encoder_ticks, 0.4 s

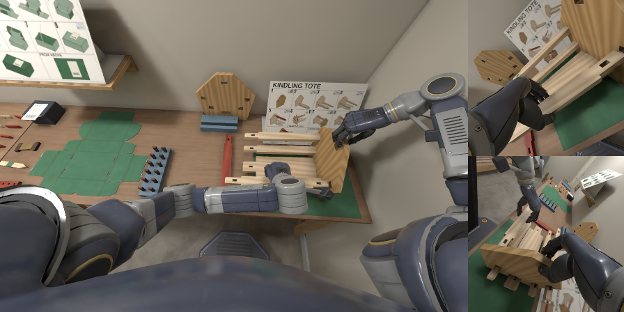R joints 69 67 -69 74 101 -99 -82, 445 -343 1128, 0 3 -100, 4 100 3, 12, tips 15 32 124, 25 59 125, 7 60 125, -10 42 56, -22 42 51. L joints -25 31 -59 91 -11 -100 76, 337 -143 1015, 1 -1 -100, -100 6 -1, 30, tips 16 -24 124, 20 -69 126, 4 -68 125, -12 -67 122, -28 -64 110. Torso joints 760. Base. Head 4 60. Camera 98 3 1604, 50 3 -87, 6 -100 0
2828,2814,1265,2892,3201,918,1117,12,15,32,124,25,59,125,7,60,125,-10,42,56,-22,42,51,1764,2405,1379,3084,1928,915,2914,30,16,-24,124,20,-69,126,4,-68,125,-12,-67,122,-28,-64,110,760,0,0,2048,2088,2731

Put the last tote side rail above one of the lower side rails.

2827,2810,1260,2884,3195,920,1110,0,19,63,111,21,43,118,5,45,117,-10,43,56,-21,41,52,1730,2430,1396,3052,1945,914,2928,15,16,-55,113,20,-53,122,4,-59,122,-12,-63,120,-28,-65,110,759,0,0,2048,2086,2730
